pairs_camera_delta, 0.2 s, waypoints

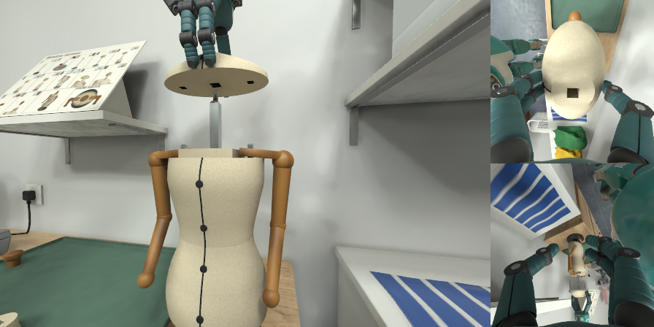R 362 -80 -55, -40 85 34, -64 0 -77, 39, tips 0 -29 145, 12 27 147, -12 27 147. L -47 -139 255, 0 100 3, 18 -3 98, 84, tips 0 52 145, 12 -49 146, -12 -49 146. Base. Head 10 2. Camera 1114, 0 -100 -3

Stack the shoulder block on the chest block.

R: grip=+1 thumb thumb_x=+0 thumb_y=+0 thumb_z=+0 index index_x=+0 index_y=+0 index_z=+0 middle middle_x=+0 middle_y=+0 middle_z=+0 | L: position x=-1 y=+7 z=+1 grip=-15 thumb thumb_x=+0 thumb_y=-37 thumb_z=-6 index index_x=+0 index_y=+30 index_z=-4 middle middle_x=+0 middle_y=+31 middle_z=-4 | base forward=+0 left=+0 turn_left=+0.0 | head pan=-0.1 tilt=+0.0
